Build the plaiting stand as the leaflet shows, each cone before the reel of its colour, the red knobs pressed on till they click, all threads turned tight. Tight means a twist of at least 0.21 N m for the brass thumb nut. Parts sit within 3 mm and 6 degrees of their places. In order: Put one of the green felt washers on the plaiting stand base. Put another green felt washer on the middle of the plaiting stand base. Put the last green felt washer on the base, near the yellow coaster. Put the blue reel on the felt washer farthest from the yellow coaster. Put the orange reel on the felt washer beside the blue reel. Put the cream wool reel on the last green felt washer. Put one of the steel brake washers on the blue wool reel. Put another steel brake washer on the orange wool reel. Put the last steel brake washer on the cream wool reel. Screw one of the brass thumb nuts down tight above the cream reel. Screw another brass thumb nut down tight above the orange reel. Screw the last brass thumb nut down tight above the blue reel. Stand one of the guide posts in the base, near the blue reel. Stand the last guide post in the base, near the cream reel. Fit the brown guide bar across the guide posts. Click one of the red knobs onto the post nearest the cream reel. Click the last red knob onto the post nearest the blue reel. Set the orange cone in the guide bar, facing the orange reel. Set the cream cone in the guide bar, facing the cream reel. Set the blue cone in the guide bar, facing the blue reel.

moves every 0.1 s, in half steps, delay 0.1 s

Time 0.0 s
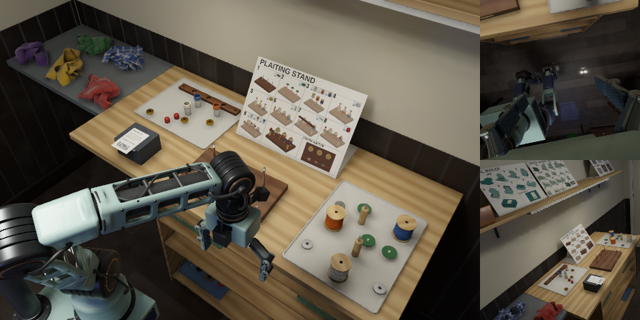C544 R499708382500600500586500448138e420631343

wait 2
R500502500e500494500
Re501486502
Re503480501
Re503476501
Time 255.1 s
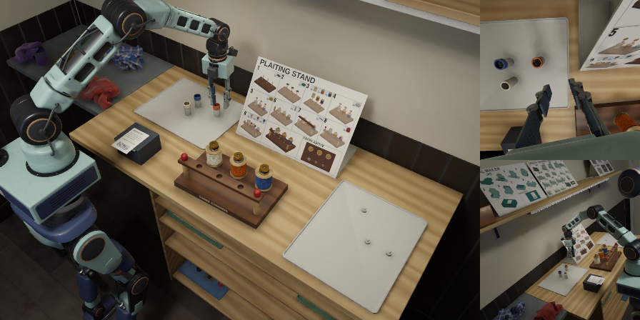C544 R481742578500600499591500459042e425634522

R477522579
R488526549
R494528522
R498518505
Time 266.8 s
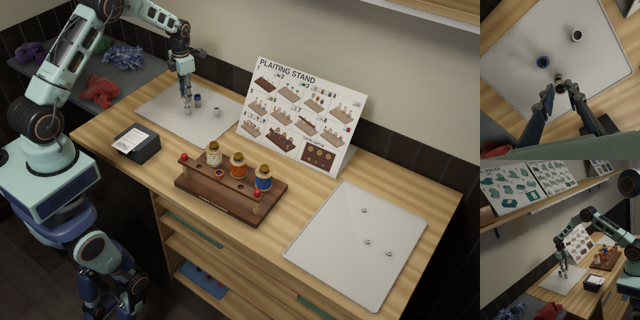C544 R449745591501600501553500415027e407624529

R523460386
R526472376499502503500
R526476372
R526478372
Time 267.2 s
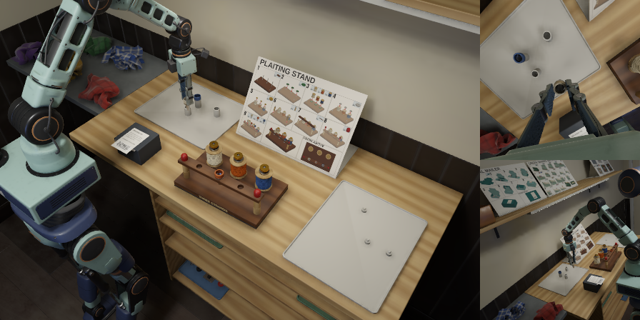C544 R453737570500600501552501415027e406614517

R524478373
R526478372
R526478372498502501500
R525478374
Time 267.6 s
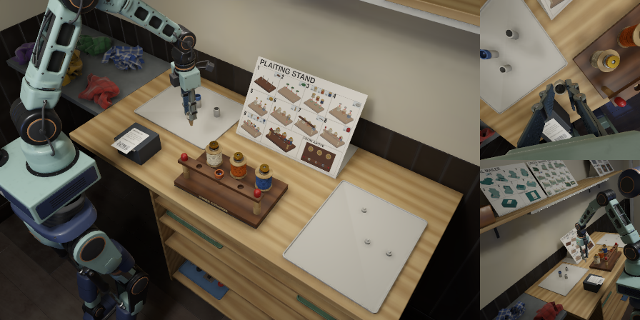C544 R460731539500600501552501415027e403604498

R526478376
R527478374
R525482383
R520486398
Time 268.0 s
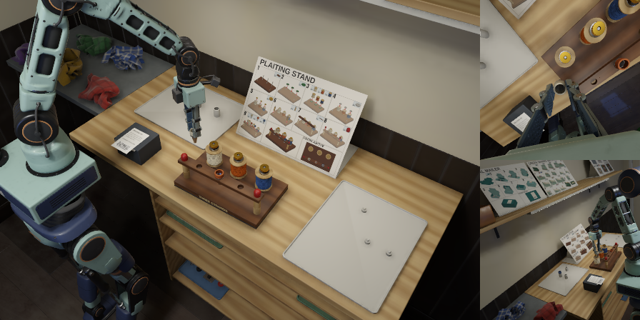C544 R465727514500600501552501414027e401601489

R516496419
R512508441
R509516464
R505516485500502500500
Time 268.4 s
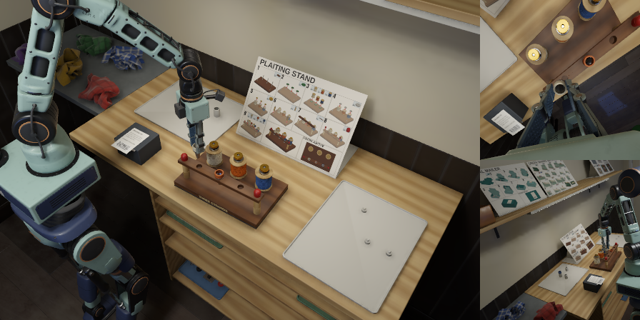C544 R468726496500600501552501414027e401600483

R501512497
hold
R500500500499500498500
hold
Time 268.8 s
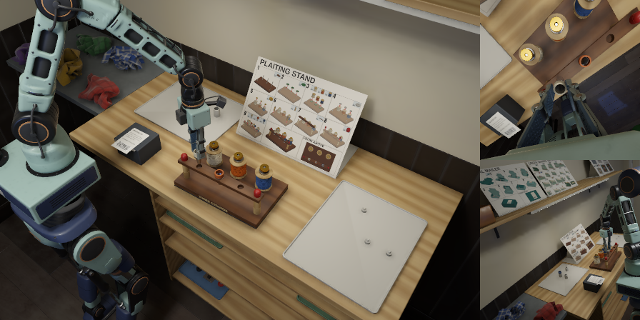C544 R469729494500600500551501414027e403601483

hold
R500512500
R497524499498500501500
R497526499
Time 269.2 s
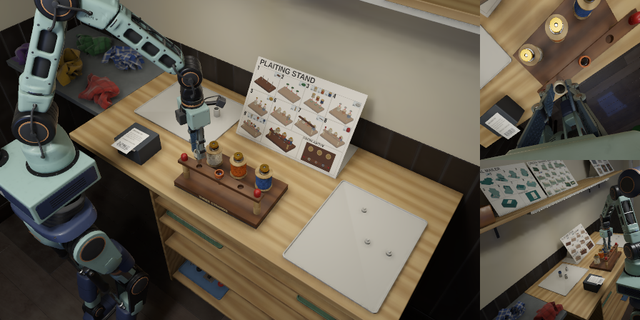C544 R469730494500600500551500414027e404602484

R500522500
R500526500
R500536500
R500534500
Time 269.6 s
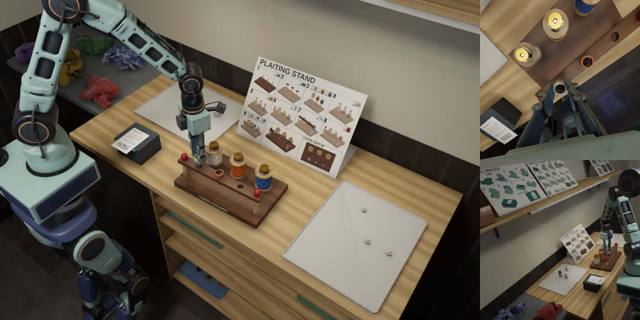C544 R468736494500600499551499414027e408604485

R500522500
R500510500
R500504500
hold
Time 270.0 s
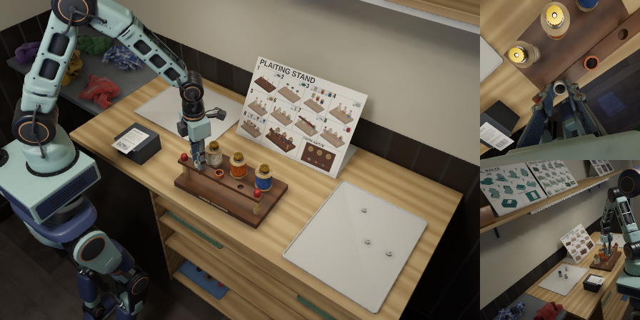C544 R468740494500600499551499414027e410605485

hold
R500500500500500500512
hold
hold
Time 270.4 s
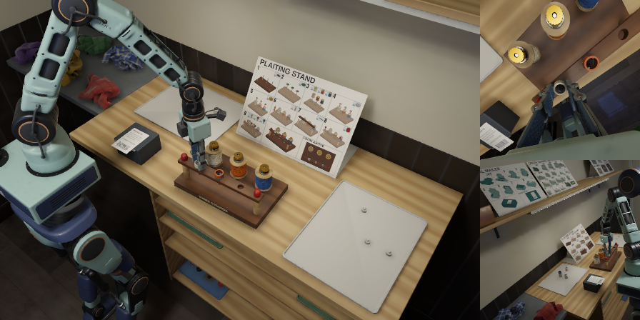C544 R468741494500600499551499414032e410605485

hold
R500496500
R501480502
R499462509
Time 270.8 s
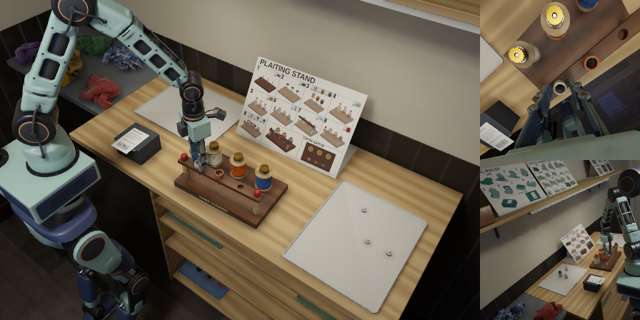C544 R468740494500600499551499414040e410605485

R498452536
R493456566
R490478595
R490502615500500500503
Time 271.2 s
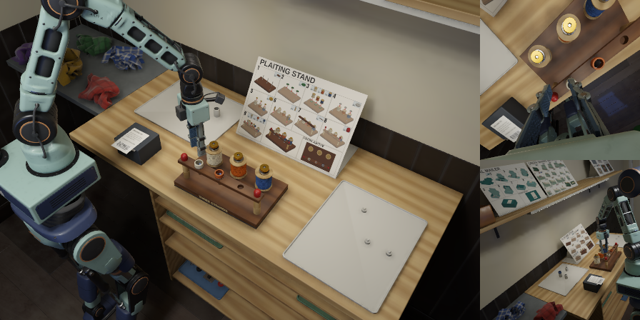C544 R467731504500600499551499414040e404602487

R488516627
R487518629
R488516627503498501500e521524550
R488516627e520528552
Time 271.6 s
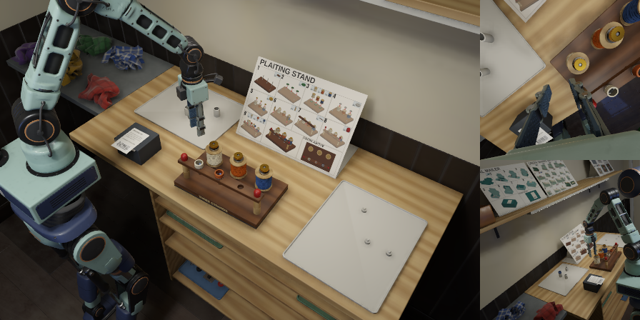C544 R465733531500600499551499414043e406605497

R489516622e515532557
R488518625e513536562
R487518629e513542566
R488516627
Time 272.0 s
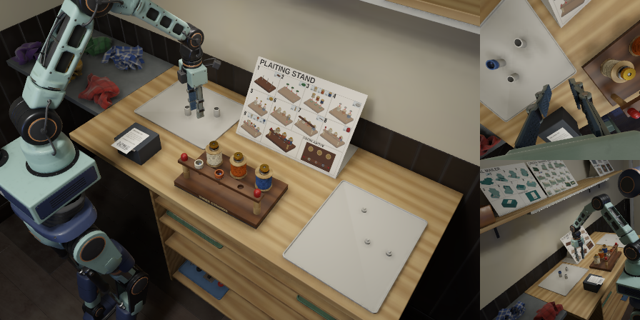C544 R462738562499600499552500414043e411615514

R488516625
R488516627502498499500
R490518619
R490518611
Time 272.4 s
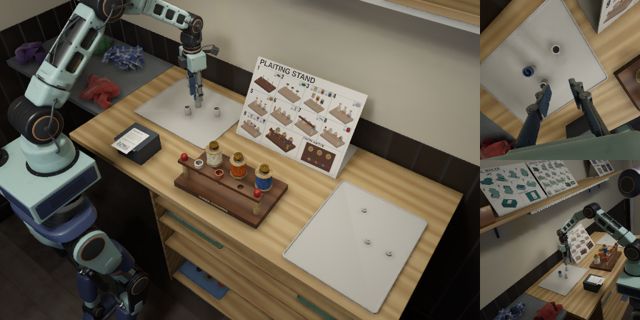C544 R459741590499600499552500415043e412628530

R492522590
R495524570
R497526540
R500524515
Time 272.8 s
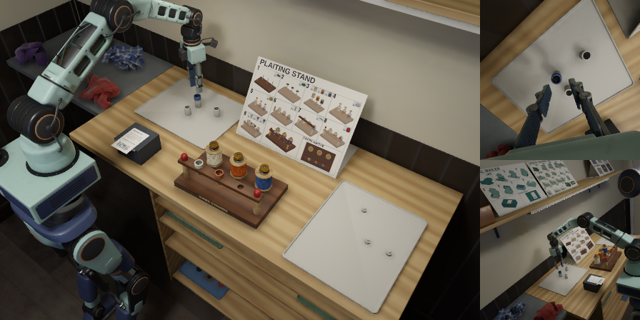C544 R457746605499600499552500415043e412640539

R501516502
hold
hold
hold
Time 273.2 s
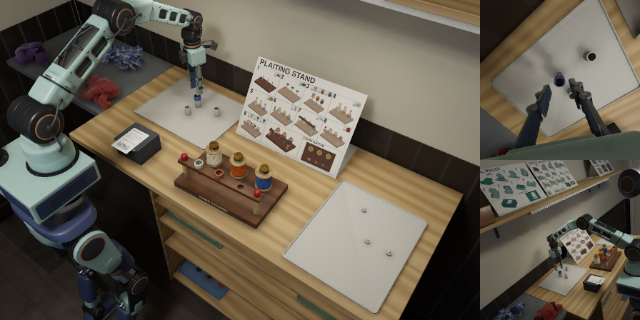C544 R457748605500600500552500415043e413641540

R501512502
R501528502
R501538502
R501536502
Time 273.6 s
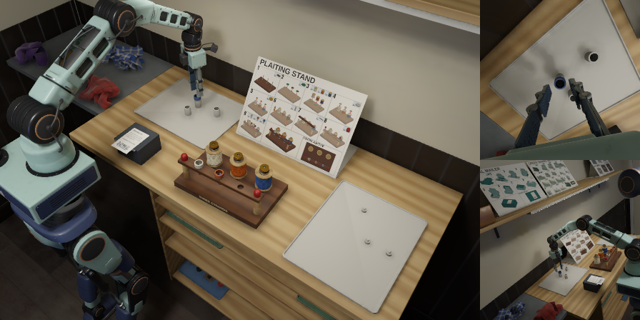C544 R458753606499600500552500415043e413644541

R500528500
R500518500
hold
R500502500
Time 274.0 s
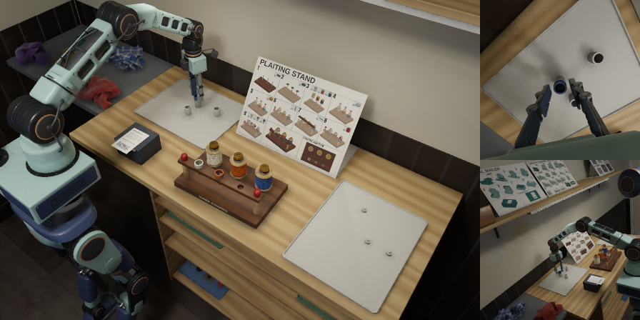C544 R458757606499600500552500415043e414646542

hold
hold
R502500499500500500481
hold
R500500500
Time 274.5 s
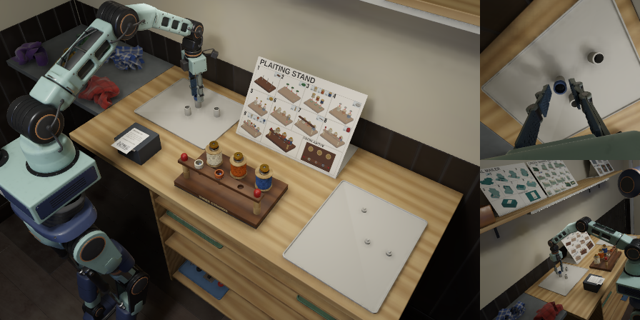C544 R458757606500600500552500415041e414646542

hold
hold
hold
R500496500500500500495
R500478500
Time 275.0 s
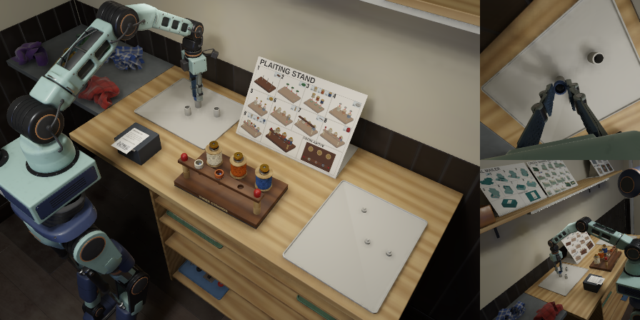C544 R458758606500600500552500415027e414646542

R500456500
R501424497
R502402490500498500500
R512400462
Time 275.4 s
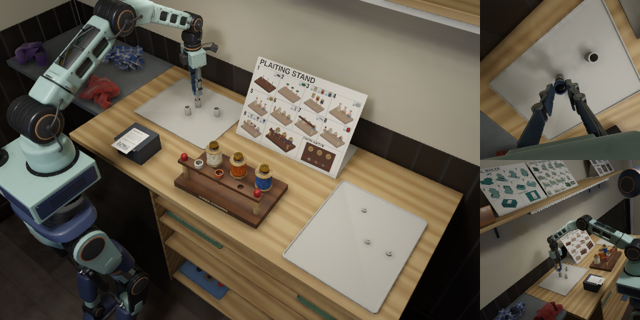C544 R458748606500600500552500415027e412641540

R522420430498496501500
R534452401498494501500
R539476382498492501500
R540490374498492501500
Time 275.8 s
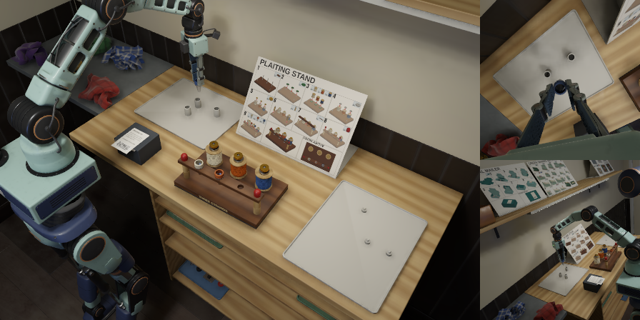C544 R462731592500600500555500417027e411626528

R541492372500492500500
R540492374500492500500
R541492372498492501500
R542492374498494501500
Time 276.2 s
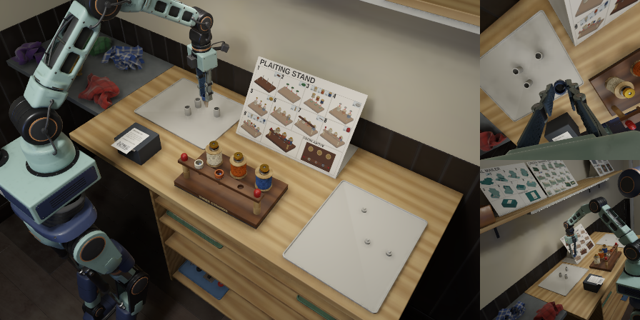C544 R472729561500600501561501421027e413615510

R542494374498494501500
R542492374498492501500
R543492371498492501500
R542492374498492501500
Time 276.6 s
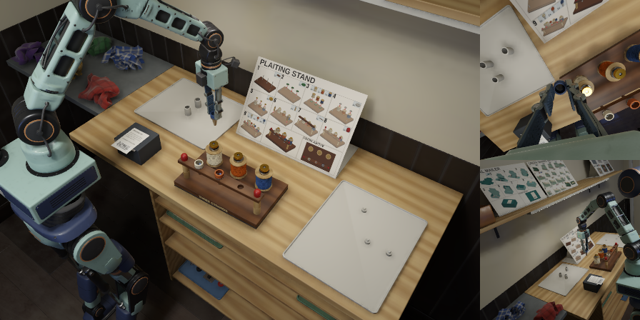C544 R481727537500600501564500424027e415611500

R542492374500492500500
R539492377500494500500
R541494372497494499500
R541494376497492499500
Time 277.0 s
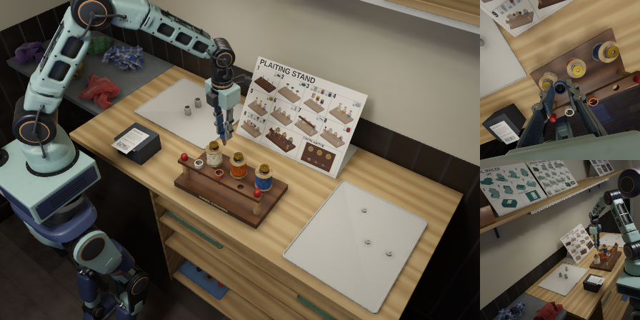C544 R490726509500600501569501427027e417610488

R542494378498492501500
R537494391500494500500e519512448
R530500407499496498500
R521510432499496498500
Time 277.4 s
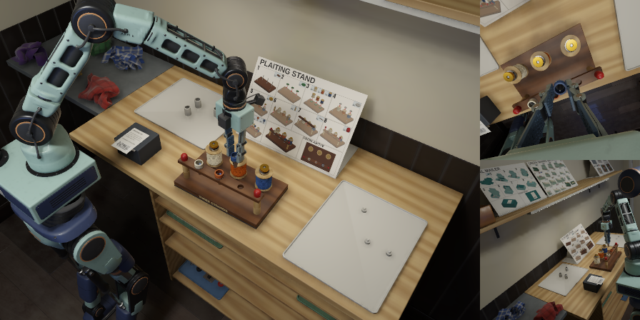C544 R499724480500600501573501431027e422613475

R515516454
R510518476
R503516492
R500510500
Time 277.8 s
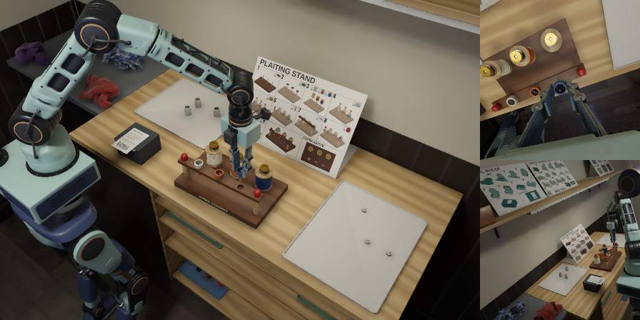C544 R502727472500600500574500433027e425615472

hold
hold
hold
R498510501
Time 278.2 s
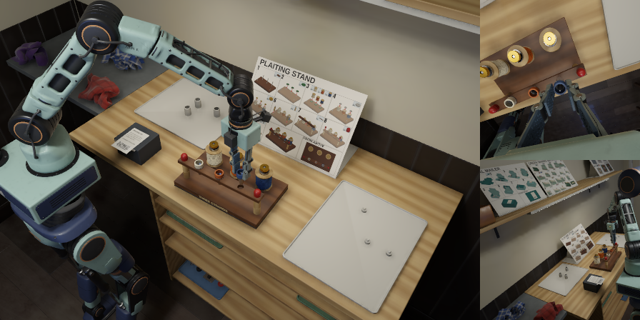C544 R502728472500600500574500433027e425615472

R497522499498500501500
R498524496
R499520498
R500526500
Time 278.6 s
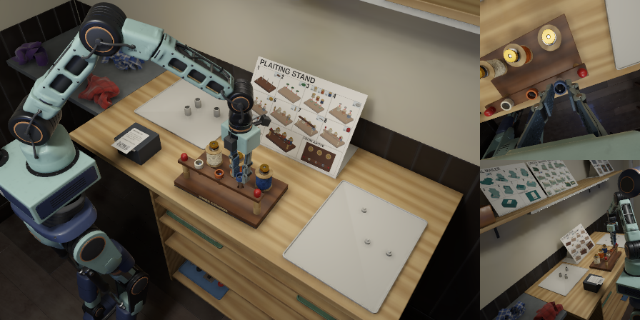C544 R502733471500600499574500433027e427616473

R500536500
R500534500
R500522500
R500510500
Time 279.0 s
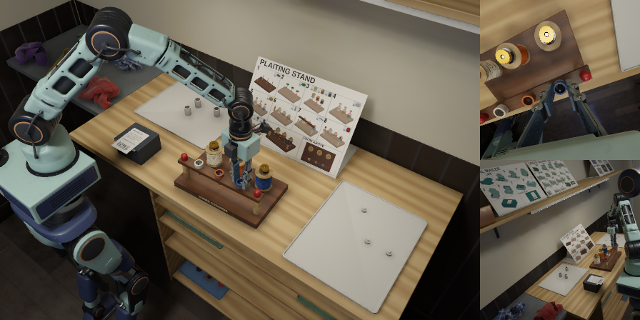C544 R502739471500600499574500433027e429619473

hold
hold
hold
R500500500500500500512
hold
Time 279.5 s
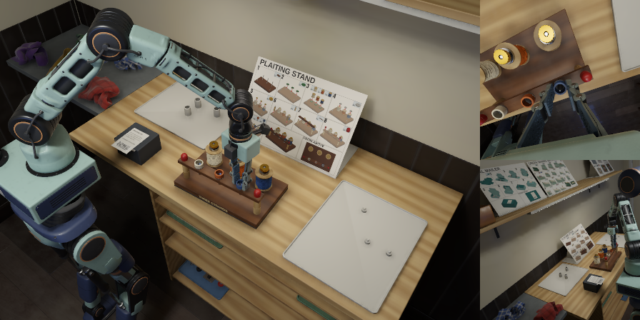C544 R502740471500600499574500433027e430620473

hold
hold
hold
hold
R500490500
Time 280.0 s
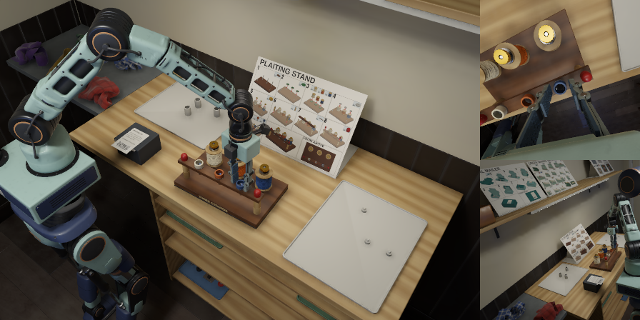C544 R502740472500600499574500433040e430620473

R500470500
R496440500
R487412501
R470402500
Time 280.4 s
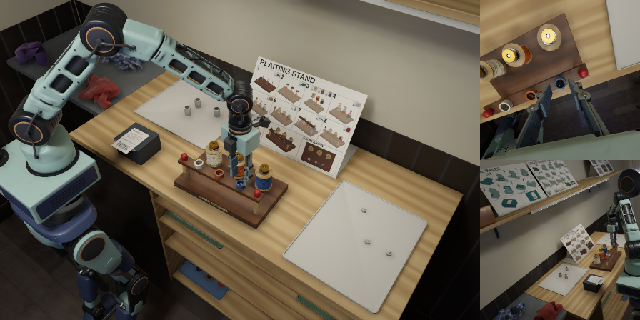C544 R501731471500600499574500433040e427617473

R444408502
R431424501501500502520
R432444503
R444464502
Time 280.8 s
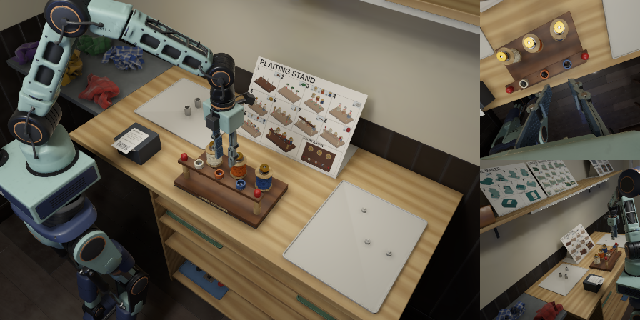C544 R487711472500600500574499433050e408603473

R461478501
R477486501
hold
hold
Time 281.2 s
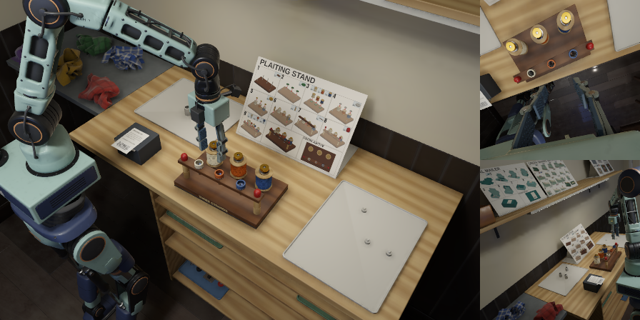C544 R482707472500600500574500433060e402600473

hold
hold
R499500498
hold
hold
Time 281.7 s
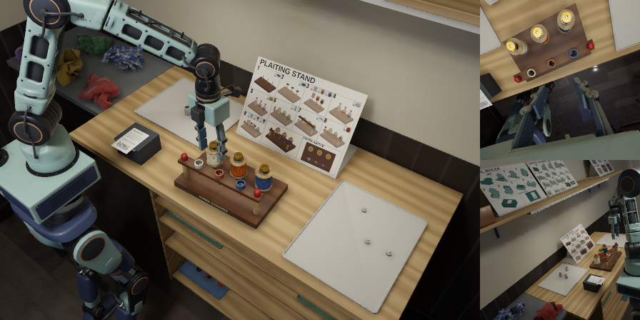C544 R482708472499600500574500433060e402600473

hold
hold
hold
hold
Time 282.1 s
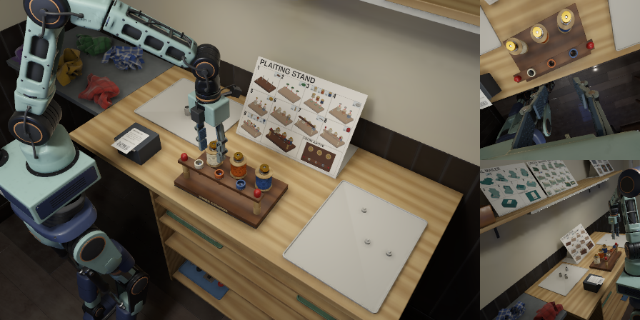C544 R482708472499600500574500433060e402600473

hold
hold
hold
hold
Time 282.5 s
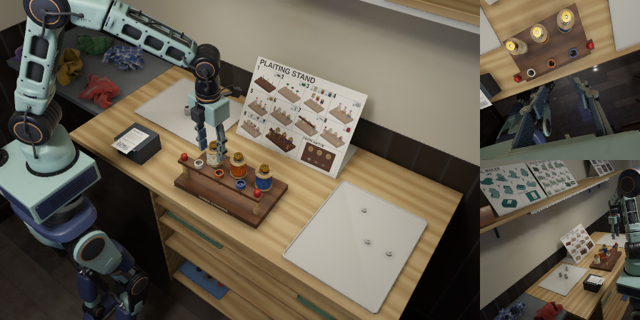C544 R482708472499600500574500433060e402600473

done
